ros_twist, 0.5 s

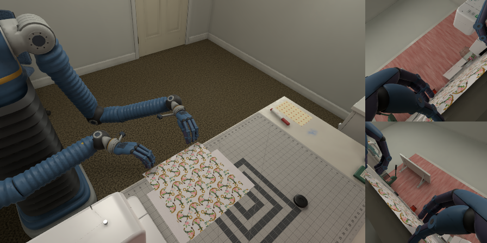R 590 426 15, 70 37 -61, 51 33 79, 36, tips 15 16 144, 23 67 142, 6 67 142, -10 68 137. L 586 650 17, 78 -19 -60, -58 12 -80, 36, tips 15 -16 145, 23 -67 142, 6 -66 142, -10 -68 137. Camera 1075 166 827, -53 47 -71, 61 79 7

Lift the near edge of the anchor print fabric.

right_twist: {linear: {x: -0.001, y: 0.006, z: -0.007}, angular: {x: 0.02, y: -0.04, z: 0.02}}
right_gripper: {position: 0.036}
right_thumb: {thumb_x: 0.000, thumb_y: 0.000, thumb_z: 0.000}
right_index: {index_x: 0.000, index_y: 0.000, index_z: 0.000}
right_middle: {middle_x: 0.000, middle_y: 0.000, middle_z: 0.000}
right_ring: {ring_x: 0.000, ring_y: 0.000, ring_z: 0.000}
left_twist: {linear: {x: 0.004, y: -0.003, z: -0.006}, angular: {x: 0.02, y: -0.01, z: -0.01}}
left_gripper: {position: 0.036}
left_thumb: {thumb_x: 0.000, thumb_y: 0.000, thumb_z: 0.000}
left_index: {index_x: 0.000, index_y: 0.000, index_z: 0.000}
left_middle: {middle_x: 0.000, middle_y: 0.000, middle_z: 0.000}
left_ring: {ring_x: 0.000, ring_y: 0.000, ring_z: 0.000}
